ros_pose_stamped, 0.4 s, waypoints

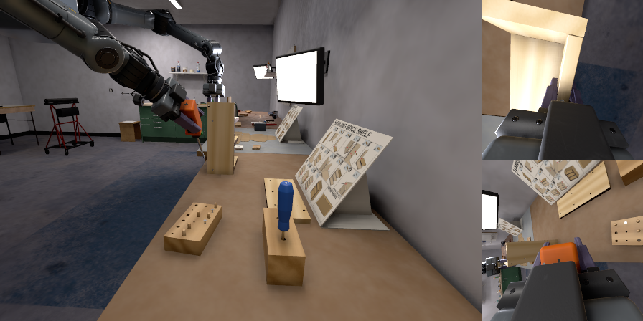R 474 -199 1146, 68 41 -61, -16 -72 -67, 46. L 545 265 1137, -7 -29 -95, -97 23 0, 22. Base. Camera 487 -873 1227, 16 95 -28, 99 -17 2
right_pose: {position: {x: 0.4744, y: -0.1992, z: 1.1458}, orientation: {x: -0.872, y: 0.206, z: -0.318, w: 0.310}}
right_gripper: {position: 0.0459}
left_pose: {position: {x: 0.5450, y: 0.2654, z: 1.1374}, orientation: {x: 0.612, y: -0.777, z: 0.093, w: 0.118}}
left_gripper: {position: 0.0218}
base: {forward: 0.0000, left: 0.0000, turn_left: 0.000}

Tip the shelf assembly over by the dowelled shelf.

right_pose: {position: {x: 0.4749, y: -0.1506, z: 1.1587}, orientation: {x: -0.807, y: 0.240, z: -0.312, w: 0.441}}
right_gripper: {position: 0.0360}
left_pose: {position: {x: 0.5465, y: 0.2656, z: 1.1388}, orientation: {x: 0.611, y: -0.777, z: 0.095, w: 0.118}}
left_gripper: {position: 0.0002}
base: {forward: 0.0002, left: 0.0000, turn_left: 0.000}
